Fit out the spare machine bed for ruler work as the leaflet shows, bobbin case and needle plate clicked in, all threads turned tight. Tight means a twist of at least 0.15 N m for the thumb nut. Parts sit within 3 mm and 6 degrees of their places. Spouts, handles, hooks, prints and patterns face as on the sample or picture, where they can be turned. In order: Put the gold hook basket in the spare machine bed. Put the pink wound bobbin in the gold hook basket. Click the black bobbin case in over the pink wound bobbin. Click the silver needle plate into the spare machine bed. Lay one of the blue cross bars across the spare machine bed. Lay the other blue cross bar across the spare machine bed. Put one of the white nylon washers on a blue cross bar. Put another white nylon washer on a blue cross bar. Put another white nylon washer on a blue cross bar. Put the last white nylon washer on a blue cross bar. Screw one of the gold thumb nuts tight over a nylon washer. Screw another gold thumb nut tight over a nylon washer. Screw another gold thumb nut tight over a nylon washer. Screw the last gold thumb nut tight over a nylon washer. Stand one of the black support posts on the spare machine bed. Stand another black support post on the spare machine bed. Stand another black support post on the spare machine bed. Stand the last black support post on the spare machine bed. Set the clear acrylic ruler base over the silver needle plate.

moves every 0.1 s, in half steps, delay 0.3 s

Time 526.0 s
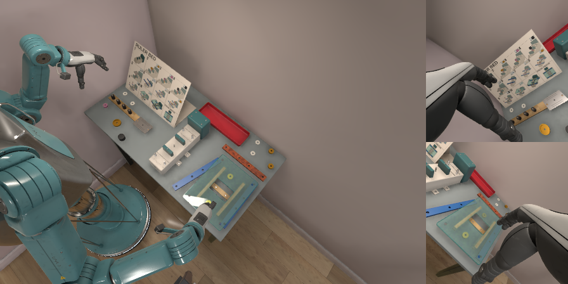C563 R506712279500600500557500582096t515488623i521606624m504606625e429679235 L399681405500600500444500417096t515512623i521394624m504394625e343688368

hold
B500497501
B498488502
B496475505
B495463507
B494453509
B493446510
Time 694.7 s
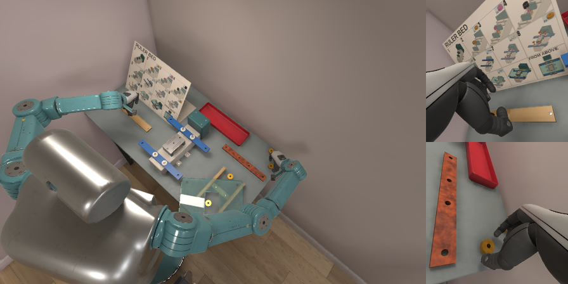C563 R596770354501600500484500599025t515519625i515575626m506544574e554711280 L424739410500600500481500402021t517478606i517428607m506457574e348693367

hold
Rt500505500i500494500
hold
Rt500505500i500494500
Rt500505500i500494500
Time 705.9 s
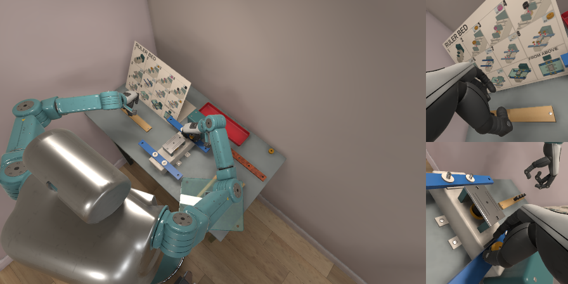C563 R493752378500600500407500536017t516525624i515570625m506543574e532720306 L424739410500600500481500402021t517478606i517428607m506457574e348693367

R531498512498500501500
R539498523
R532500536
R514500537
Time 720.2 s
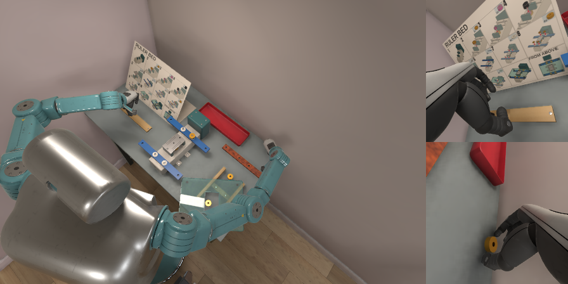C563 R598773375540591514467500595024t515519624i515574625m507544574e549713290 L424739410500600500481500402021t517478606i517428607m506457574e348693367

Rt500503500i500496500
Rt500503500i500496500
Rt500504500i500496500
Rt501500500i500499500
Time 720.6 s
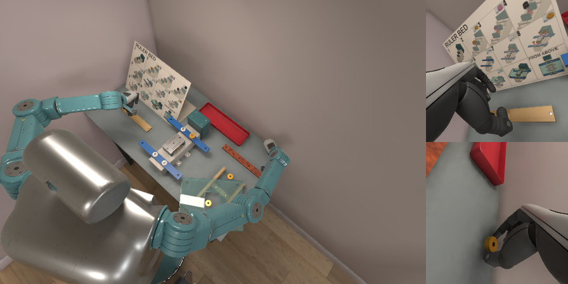C563 R598773375540591514467500595017t515524624i515569625m507544574e549713290 L424739410500600500481500402021t517478606i517428607m506457574e348693367

Rt501505499i501495499m500500499
Rt501509497i502491497m500500497
Rt501512497i502488497
R496492498m500500497
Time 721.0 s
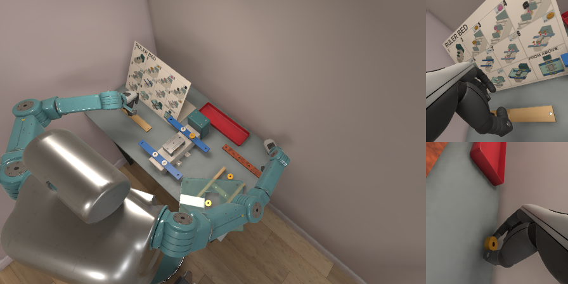C563 R598773375540591514468500595014t515526624i515567625m507544574e549713290 L424739410500600500481500402021t517478606i517428607m506457574e348693367

R488478497500498500500t501512497i501489497m500500497
R470466492500494500500m500500497
R446460487500488500500i501489497m500500497
R423462487500482500500
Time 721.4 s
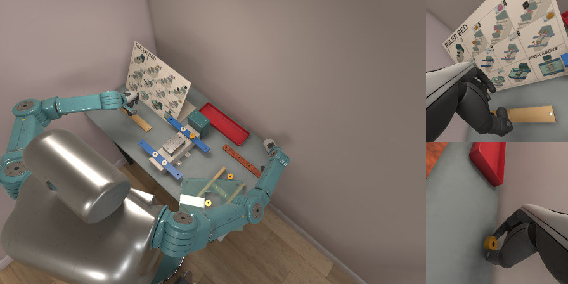C563 R597771375540591514467500595012t515527624i516565625m507544571e549714289 L424739410500600500481500402021t517478606i517428607m506457574e348693367

R409464487500480500500m500500497
R401466491498478501500
R398468493498478501500m500500497
R396470494500478503500
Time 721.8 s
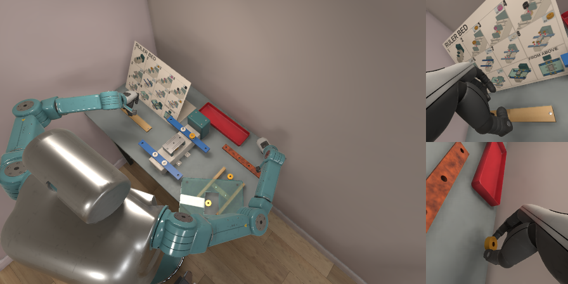C563 R584764373539590518458500591012t515527624i516565625m507544567e552714279 L424739410500600500481500402021t517478606i517428607m506457574e348693367

R396472497501478502500
R398474500500478500500m500501498
R399474504500478500500
R397474508498478501500
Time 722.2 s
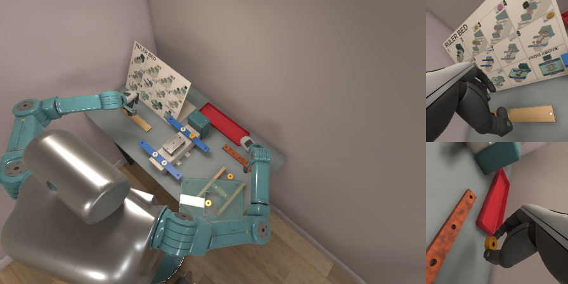C563 R563757371536590523445500583012t515527624i516565625m507544564e553714271 L424739410500600500481500402021t517478606i517428607m506457574e348693367

R395474510498478501500
R398476513501478502500
R400476516501478502500
R400478519498478501500
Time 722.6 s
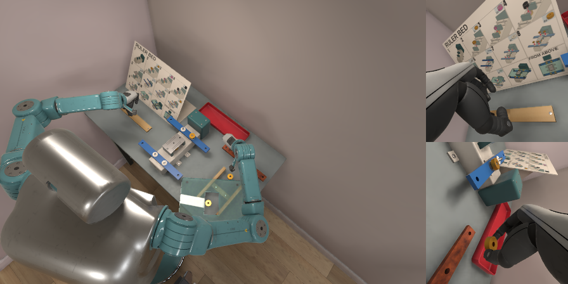C563 R541751373532590528432501574012t515527624i515565625m507545562e552716272 L424739410500600500481500402021t517478606i517428607m506457574e348693367

R399478524498478501500
R400480529500478500500
R402482532500478500500
R404484538501478502500
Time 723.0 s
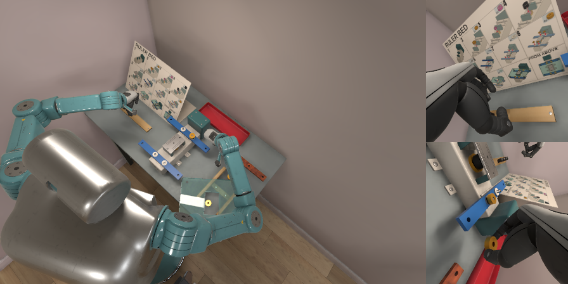C563 R517746377526591533420501560012t515527624i515565625m507545562e547719284 L424739410500600500481500402021t517478606i517428607m506457574e348693367

R405486543501478502500
R413494544500480500500
R424502546500482500500
R444512539500486500500
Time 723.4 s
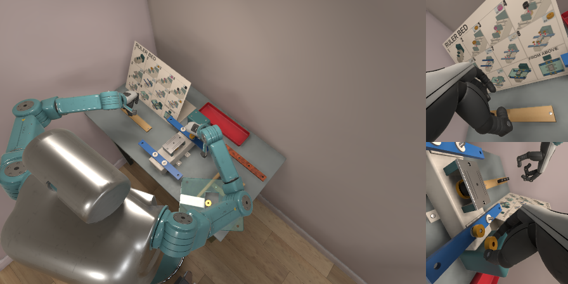C563 R498743384521591537413500549012t515527624i515565625m507545562e541720294 L424739410500600500481500402021t517478606i517428607m506457574e348693367

R467522526501490502500
R485522513501494502500
R495512504
hold
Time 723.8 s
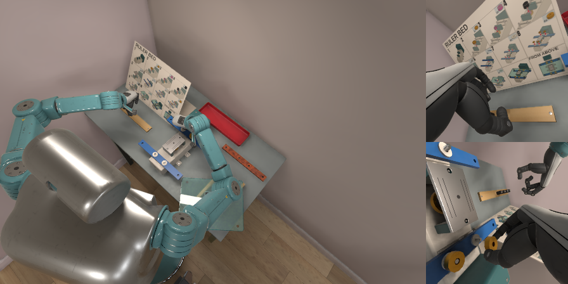C563 R484744393517591539407501538012t515527624i515565625m507545562e531720307 L424739410500600500481500402021t517478606i517428607m506457574e348693367

hold
hold
R500502497
R499504496
R500506493
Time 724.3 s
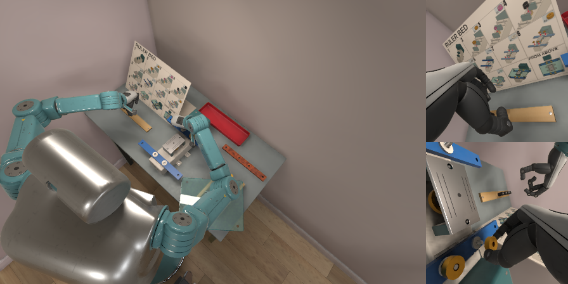C563 R483747394515591539407500536012t515527624i515565625m507545562e529721307 L424739410500600500481500402021t517478606i517428607m506457574e348693367

R498508494
R499510498
R500512500
R500512500
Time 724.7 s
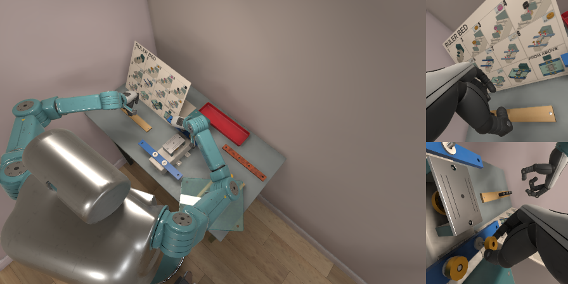C563 R483748393515591539407500536012t515527624i515565625m507545562e530721307 L424739410500600500481500402021t517478606i517428607m506457574e348693367

R500512500499500498500
R500512500
R500512500
hold
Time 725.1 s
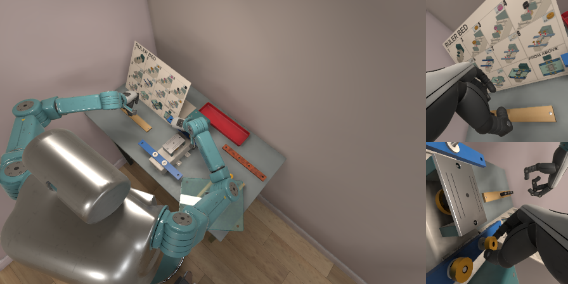C563 R483750393515591539407500536012t515527624i515565625m507545562e529722306 L424739410500600500481500402021t517478606i517428607m506457574e348693367

hold
R500500500
hold
hold
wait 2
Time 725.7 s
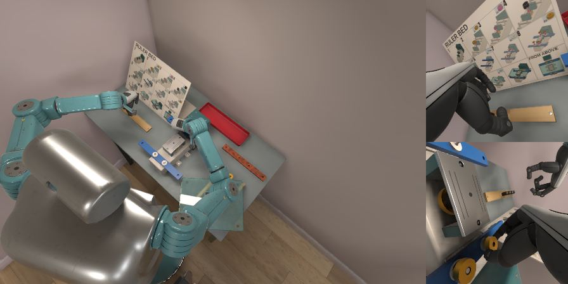C563 R482751392516591539407500536012t515527624i515565625m507545562e529723306 L424739410500600500481500402021t517478606i517428607m506457574e348693367

hold
R518502494489500505500t501506499i501494499
R533502491477500509500t499500500i500499500
R536498508473500510500t500497500i500499499
R530496528471500508500t500494501i501495499
R508498534470500510500i501492498
R482500526471500511500t500498500
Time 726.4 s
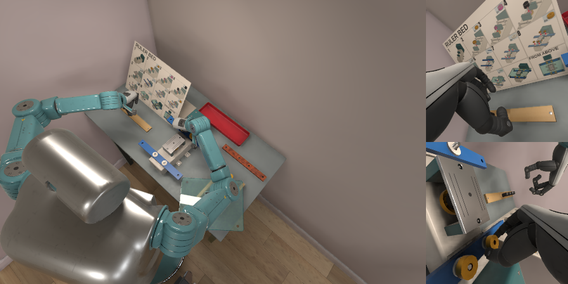C563 R484751392512594533407499536012t515531623i514572626m507545562e530721307 L424739410500600500481500402021t517478606i517428607m506457574e348693367

R462500508473500510500i501498500m500500501
R454502492474500509500t500499500i500501500m500499505
R464502474482500506500i500502501m500498507
R477502465m500499507
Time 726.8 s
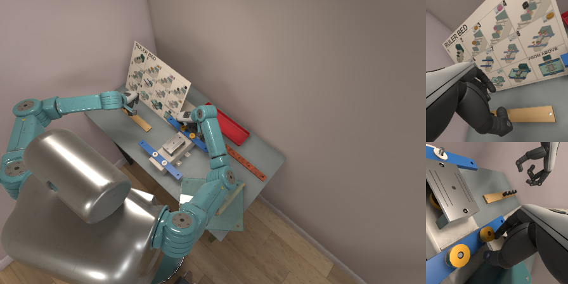C563 R486751396504599512407500536016t515525624i515568625m507545562e524714317 L425739410500600500481500402021t517478606i517428607m506457574e348693367

R498502467t505508500
R521502477t504510500
R539500496t502505500
R547500513t500501500m499500502
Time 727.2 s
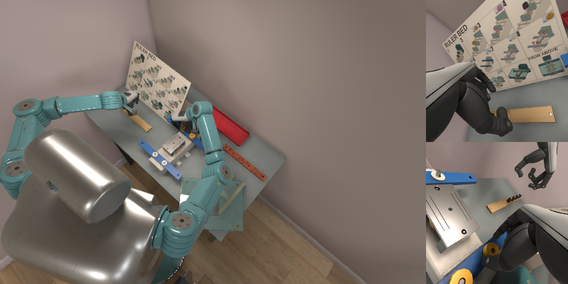C563 R479751392500600499407501536024t513517625i515570626m507543569e521714319 L425739410500600500481500402021t517478606i517428607m506457574e348693367

R536500528t499498500
R524502537m500500502
R505502534i501490498
R481500521i501491498
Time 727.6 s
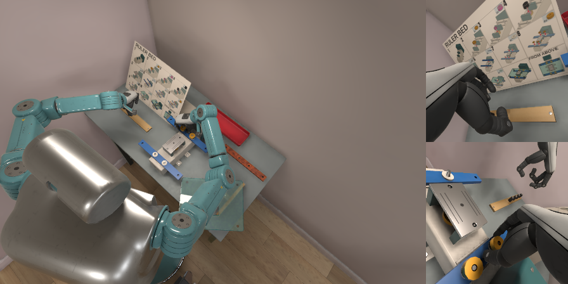C563 R485751390500600499406500535018t516526624i515575626m507543571e524714317 L424739410500600500481500402021t517478606i517428607m506457574e348693367

R458498504m500500501
R452498488i500501500
R464500472i500502501
R477502462
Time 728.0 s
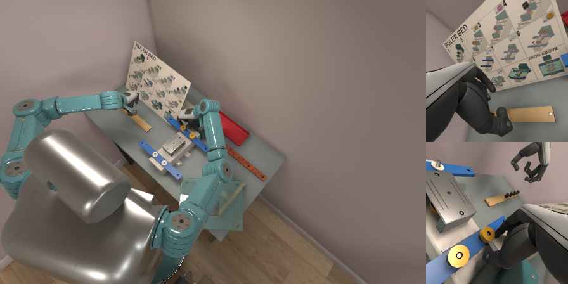C563 R485752397500600499407500536017t515524624i515568625m507543573e520711322 L425739410500600500481500402021t517478606i517428607m506457574e348693367

R497502465t505508499
R519502479t504509499
R540500498
R548500512t500501500
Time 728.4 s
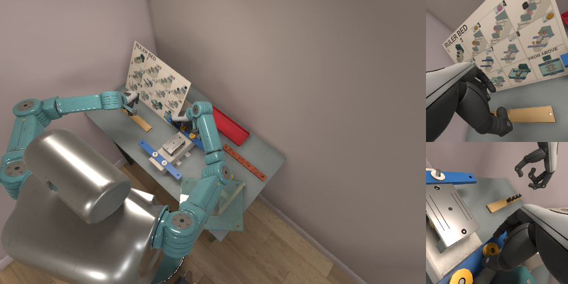C563 R479751392501600500407501536025t513516625i515570625m507543573e521714319 L425739410500600500481500402021t517478606i517428607m506457574e348693367

R537500527t499499500
R524502537m500500501
R505502534i500490499
R479500523i500490498
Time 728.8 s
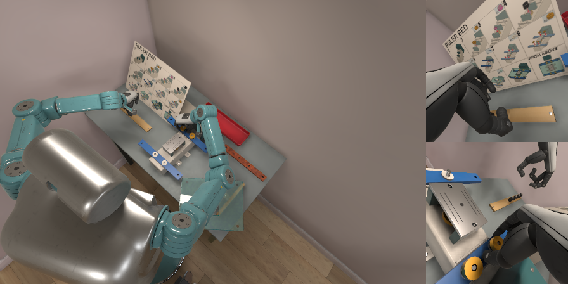C563 R485751391500600500406500535021t516525624i515578626m507543574e524713318 L424739410500600500481500402021t517478606i517428607m506457574e348693367

R458500504i500496499
R453500487i500501500
R464500472
R477500462
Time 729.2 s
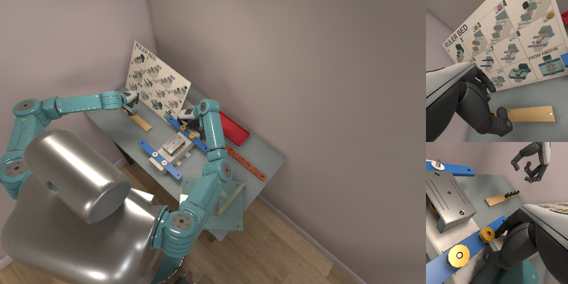C563 R486752396500600499407500536017t515524624i515569625m507543574e520710322 L425739410500600500481500402021t517478606i517428607m506457574e348693367

R497500465t505508500
R519500479t504509499
R540502498
R547502513t499500500
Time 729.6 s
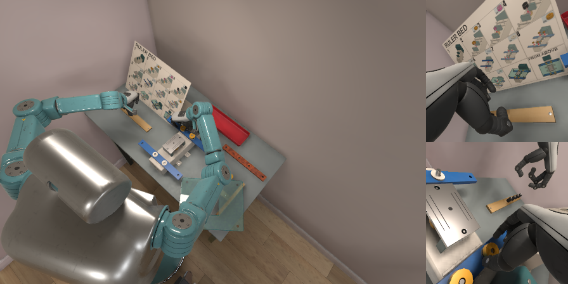C563 R479752392501600500407501536025t513516625i515570625m507543574e521714319 L425739410500600500481500402021t517478606i517428607m506457574e348693367

R537500527
R524500537
R505502534i500490499
R479500523i500490499
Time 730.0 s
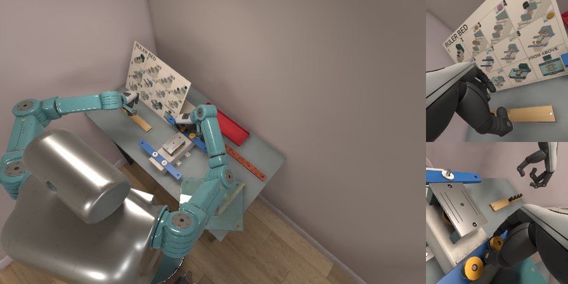C563 R485752391500600500406500535021t516525624i515578626m507543574e524713318 L424739410500600500481500402021t517478606i517428607m506457574e348693367

R458500504i500496500
R453500487i500500501
R464500472i500502500
R477500462
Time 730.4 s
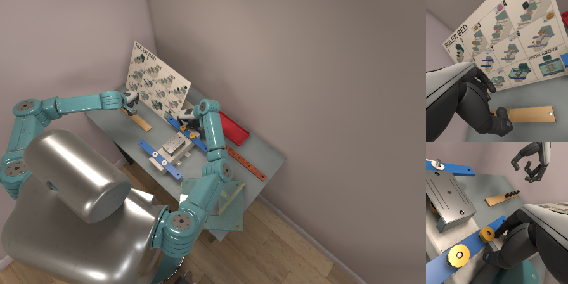C563 R486752396500600499407500536017t515524624i515570625m507543574e520711322 L425739410500600500481500402021t517478606i517428607m506457574e348693367

R497500465t505507500
R515500477t505510499
R521502487t502505499e522500486
Rt500501500
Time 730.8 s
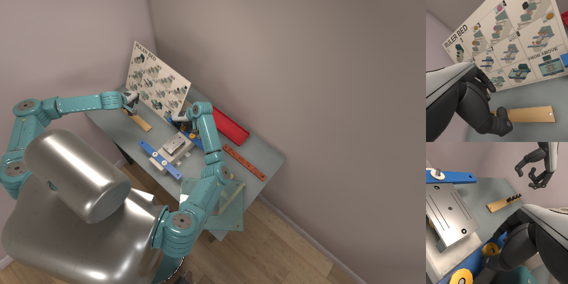C563 R479752392500600500407501536025t512516625i515570625m507543574e521715319 L425739410500600500481500402021t517478606i517428607m506457574e348693367

Rt499499500
Rt499498500
hold
R511500505
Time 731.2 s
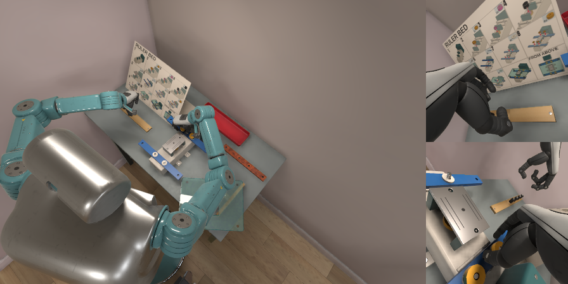C563 R481752388500600500407500536016t516525624i515570625m507543574e524715316 L425739410500600500481500402021t517478606i517428607m506457574e348693367

R529498513501500502500
R538498524
R530500535
R514502537i500492499
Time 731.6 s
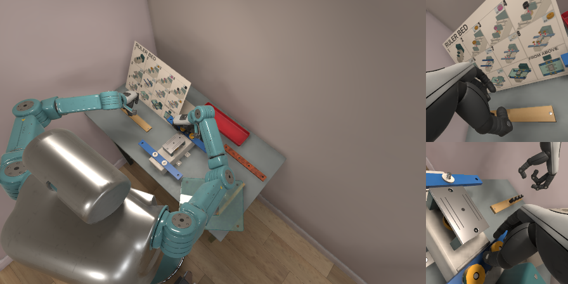C563 R482752389500600500407500536018t515523624i515570625m507543574e524715316 L424739410500600500481500402021t517478606i517428607m506457574e348693367

R490502527i501490499
R467500512
R455500496i500499500
R457500479i500502500
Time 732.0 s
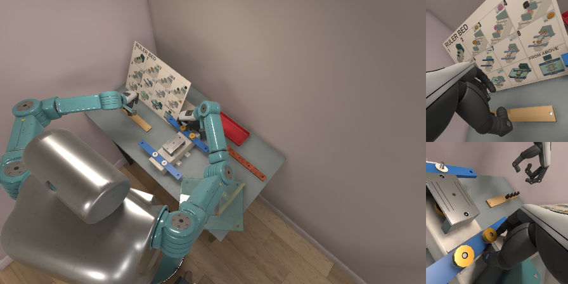C563 R487752395499600500407499536020t515523624i515573625m507543574e523711320 L424739410500600500481500402021t517478606i517428607m506457574e348693367

R471500467
R487502462t504506500
R508502470t505510500
R531500488t503510499
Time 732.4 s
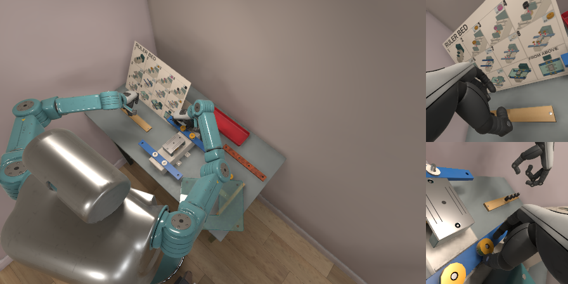C563 R480752394500600500407500536025t511516624i515569625m507543574e521714320 L425739410500600500481500402021t517478606i517428607m506457574e348693367

R546500506t501503500
R543500521t500499500
R531500532t499498500
R513502535i500492500
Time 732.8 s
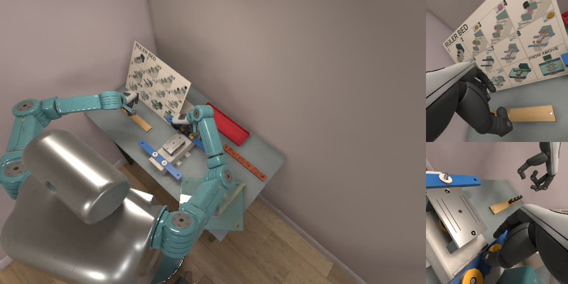C563 R483752390500600500407499536016t516525624i515570625m507543574e524715317 L424739410500600500481500402021t517478606i517428607m506457574e348693367

R491502529i500490499
R468500514
R455500496i500499500
R457500479i500502500
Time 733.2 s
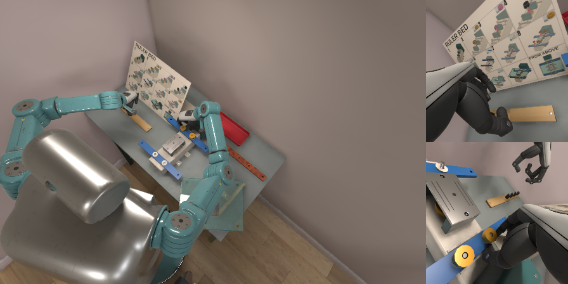C563 R487752395499600500407499536019t515524624i515574625m507543574e523711320 L424739410500600500481500402021t517478606i517428607m506457574e348693367

R470500465
R487500462i500501500
R508500470t506510500
R531500488t504509499
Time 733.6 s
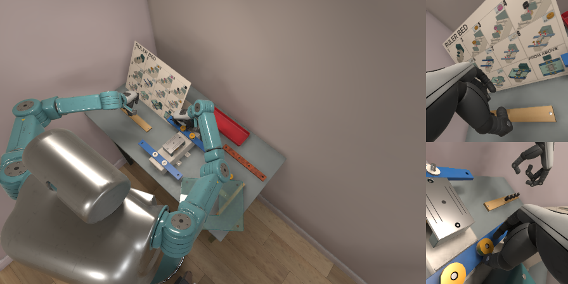C563 R480752394500600500407500536025t511516624i515570625m507543574e521714320 L425739410500600500481500402021t517478606i517428607m506457574e348693367

R545502504t501503500
R543502521t499499500
R530500535
R514502537i500493499
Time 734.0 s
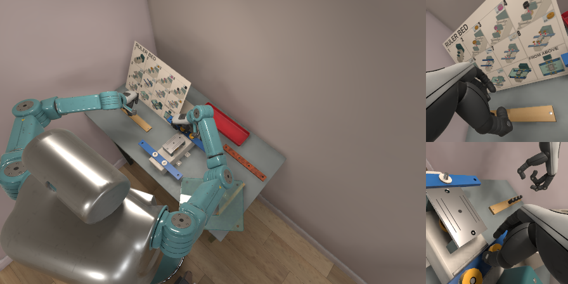C563 R481752389500600500407499536017t516524624i515570625m507543574e524716317 L424739410500600500481500402021t517478606i517428607m506457574e348693367

R494502529i500491499
R468500514i500494500
R454498494i500499500
R457500479i500501500
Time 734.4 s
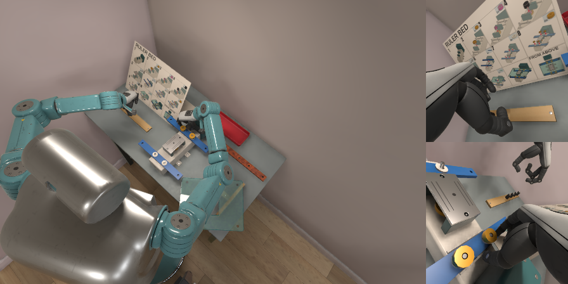C563 R487752395499600500407499536019t515524624i515573625m507543574e522712320 L424739410500600500481500402021t517478606i517428607m506457574e348693367

R471500467
R487500462t505505500
R505502466t510508500
R527500483t510511499
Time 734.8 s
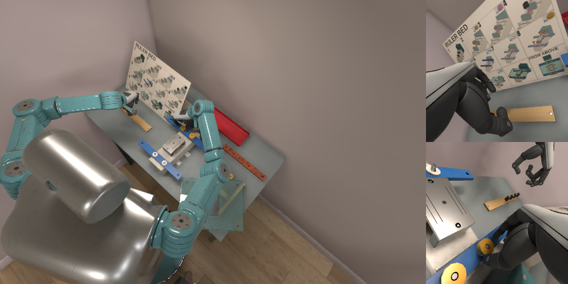C563 R480752395500600500407500536022t510519624i515569625m507543574e520713321 L425739410500600500481500402021t517478606i517428607m506457574e348693367

R545502504t504505499
R545502521t499500500
R529500533
R516500538500502497500
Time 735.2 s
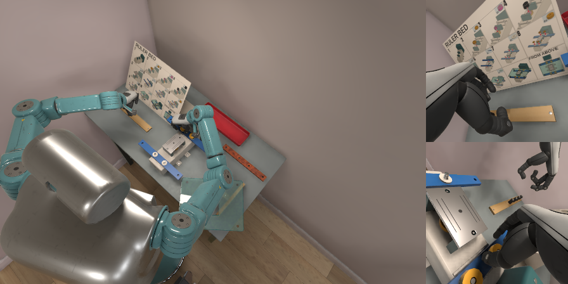C563 R481752389500600500407499536018t517524624i515570625m507543574e523716316 L424739410500600500481500402021t517478606i517428607m506457574e348693367

R495500534i499490499
R469500515t499499500i500492499
R454498494i500498500
R457500479i500501500
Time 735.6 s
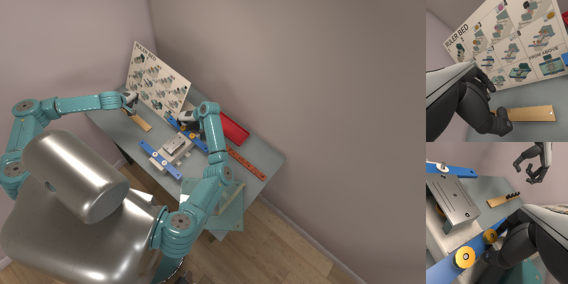C563 R487752396500600500407500536018t516524624i515573625m507543574e521711322 L424739410500600500481500402021t517478606i517428607m506457574e348693367

R471502467
R489502471t505506500e519514479
R516500491t508509500
R528498507t509511499
